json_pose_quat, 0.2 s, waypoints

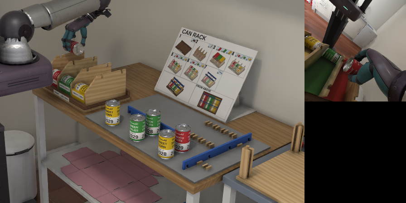R 452 298 1001, -17 -1 -99, -99 -3 17, 47, tips 15 14 124, 23 76 125, 6 76 126, -10 43 56, -22 42 51. Base. Camera -618 -1530 1662, 59 71 -39, 78 -63 4
{"arm": {"position": [0.452, 0.298, 1.001], "rotation": [0.062, 0.715, -0.694, -0.059], "gripper": 0.047, "thumb": [0.015, 0.014, 0.124], "index": [0.023, 0.076, 0.125], "middle": [0.006, 0.076, 0.126], "ring": [-0.010, 0.043, 0.056], "little": [-0.022, 0.042, 0.051]}, "base": [0.000, 0.000, 0.000]}

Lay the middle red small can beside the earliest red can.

{"arm": {"position": [0.450, 0.298, 0.987], "rotation": [0.052, 0.714, -0.694, -0.070], "gripper": 0.032, "thumb": [0.018, 0.045, 0.117], "index": [0.023, 0.061, 0.122], "middle": [0.006, 0.061, 0.121], "ring": [-0.011, 0.043, 0.056]}}
